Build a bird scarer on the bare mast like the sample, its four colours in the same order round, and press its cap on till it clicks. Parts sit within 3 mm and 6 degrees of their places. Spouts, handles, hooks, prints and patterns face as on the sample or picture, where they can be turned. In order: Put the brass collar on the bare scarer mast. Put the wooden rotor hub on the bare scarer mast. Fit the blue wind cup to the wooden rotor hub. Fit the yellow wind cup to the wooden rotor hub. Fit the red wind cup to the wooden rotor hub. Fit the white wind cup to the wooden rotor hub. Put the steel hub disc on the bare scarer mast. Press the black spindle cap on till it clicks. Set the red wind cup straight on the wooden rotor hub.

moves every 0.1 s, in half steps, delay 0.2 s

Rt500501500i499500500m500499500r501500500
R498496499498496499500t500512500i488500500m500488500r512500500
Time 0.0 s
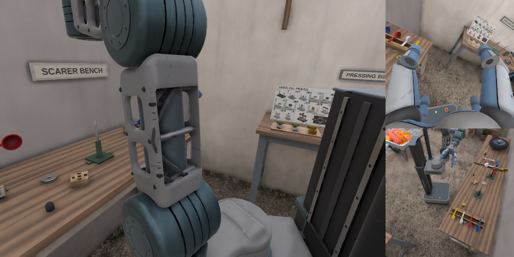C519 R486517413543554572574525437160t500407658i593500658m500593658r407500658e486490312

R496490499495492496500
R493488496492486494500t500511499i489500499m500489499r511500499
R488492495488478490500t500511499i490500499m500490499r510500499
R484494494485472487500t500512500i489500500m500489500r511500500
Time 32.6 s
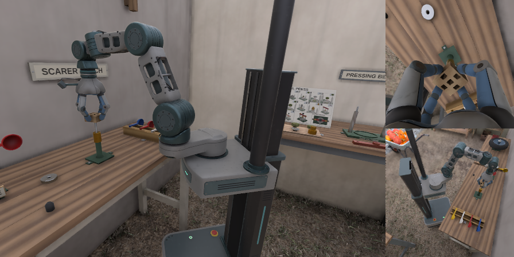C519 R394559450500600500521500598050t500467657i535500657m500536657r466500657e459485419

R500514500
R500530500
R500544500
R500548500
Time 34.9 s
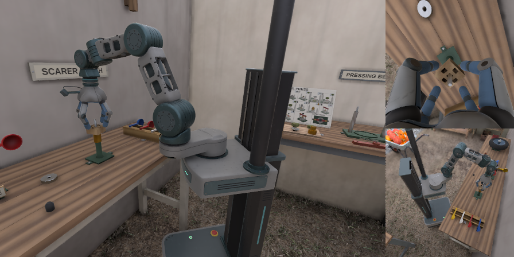C519 R394562451497600502520499598073t500454657i546500657m500546657r454500657e461485418

R517452564522486522500
R520474577523486523500
R523492586523486523500
R526506594522486522500
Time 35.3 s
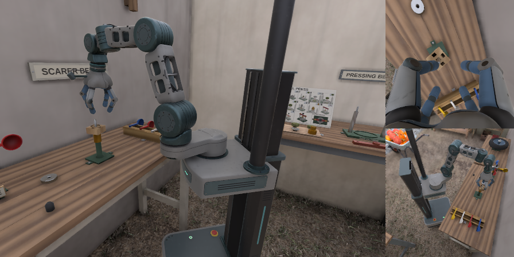C519 R397550463482597515511487599073t500454657i546500657m500546657r453500657e471481415

R526518599518486519500
R524526600514486515500
R523534598510488508500
R523540598506488506500
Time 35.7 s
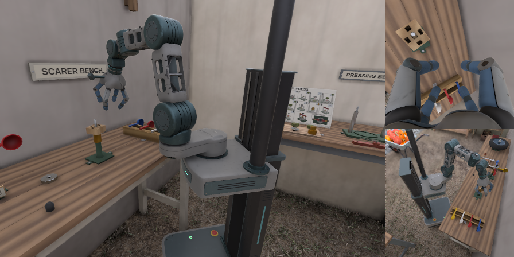C519 R402552484465590526503474596073t500454657i546500657m500546657r453500657e475480418

R524544595503488501500
R523546593498488497500
R520548593493488492500
R520552593491486489500
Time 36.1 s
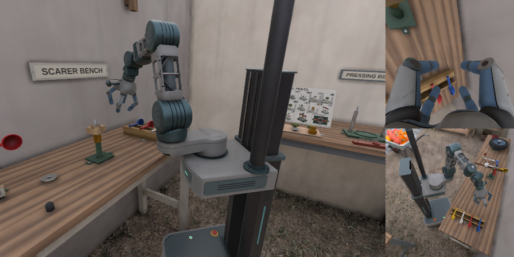C519 R407560505461589525495471595073t500454657i546500657m500546657r453500657e470483434

R522554592487484487500
R520552588484484484500
R516548579482482485500
R513540565483484487500
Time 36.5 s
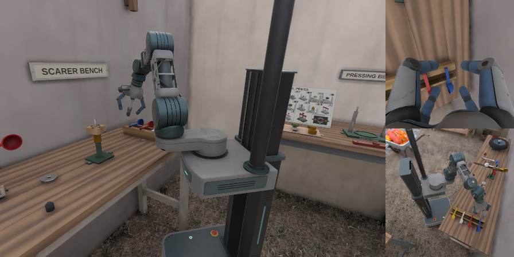C519 R412572524467593513482480596073t500454657i546500657m500546657r453500657e464490459

R510528545488488491500
R506518526492492495500
R502508511496496498500e496520521
hold
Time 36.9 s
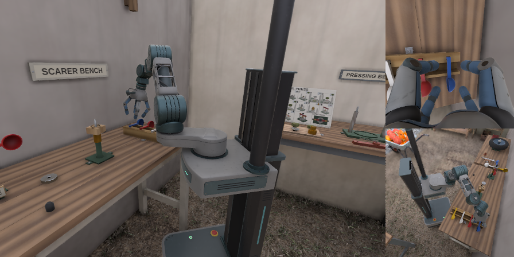C519 R414580537475597500470493595073t500454657i546500657m500546657r453500657e462498477

hold
hold
R497500499495500499500t500506500i494500500m500494500r505500500
R493502497488500495500t500512500i488500500m500488500r511500500
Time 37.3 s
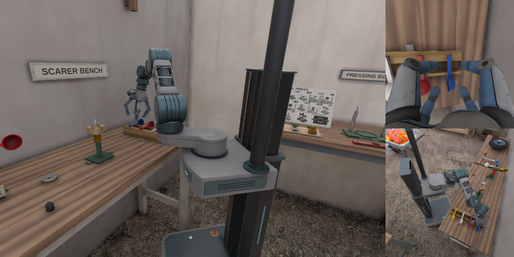C519 R414580537476597498469494595073t500454657i546500657m500546657r453500657e462499478

R484508493483498494500t500512500i488500500m500488500r511500500
R476516486479496492500t500505500i494500500m500494500r511500500
R472530484475496489500t500504500i495500500m500495500r504500500
R476542487473498490500t500501500i499500500m500499500r501500500
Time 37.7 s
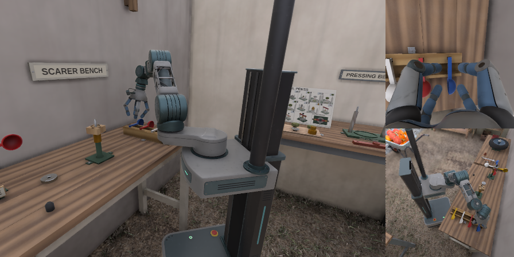C519 R412581536479597489468504595051t500465657i536500657m500536657r463500657e460503487

R488546491480498493500t500504499i494500499m500494499r504500499
R497542495489498497500t500501500i498500500m500498500r502500500
R497534495t500504499i494500498m500494498r506500498
R499526498t500499500i501500500m500501500r499500500
